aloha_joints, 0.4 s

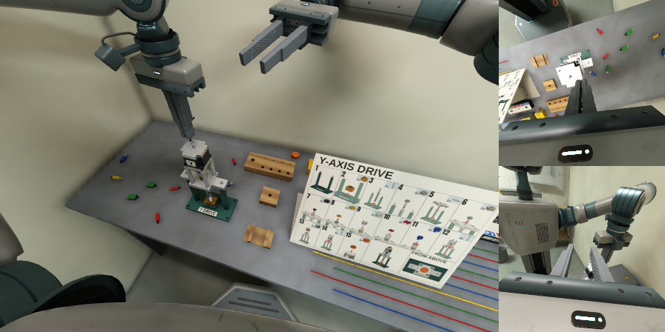R joints 109 17 -102 71 4 93 89, 500 56 1260, -79 55 -26, 57 82 0, 40. L joints 130 46 -111 124 -63 83 55, 462 217 1101, 0 0 -100, 28 96 0, 3. Torso joints 677. Base. Head 9 50. Camera 132 12 1398, 63 10 -77, 15 -99 0
[2.261, 0.801, -1.931, 2.171, -1.100, 1.452, 0.965, 0.02, 1.898, 0.297, -1.784, 1.244, 0.068, 1.618, 1.553, 0.31, 0.677, 0.000, 0.000, 0.000, 0.151, 0.872]

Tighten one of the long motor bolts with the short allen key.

[2.147, 0.827, -1.783, 2.170, -1.137, 1.542, -0.039, 0.00, 1.898, 0.296, -1.783, 1.242, 0.069, 1.619, 1.554, 0.31, 0.676, 0.000, 0.000, 0.000, 0.151, 0.870]
